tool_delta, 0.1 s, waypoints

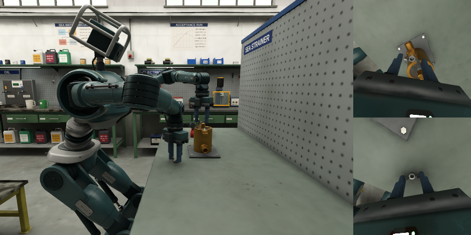R -7 293 759, 0 100 0, 68 0 -74, 37. L 127 166 952, 1 100 0, 77 0 -64, 49. Base. Camera 315, 0 16 99, 100 0 0

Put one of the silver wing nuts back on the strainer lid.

R500500496499499500489 L492498499500501500500 B500500500
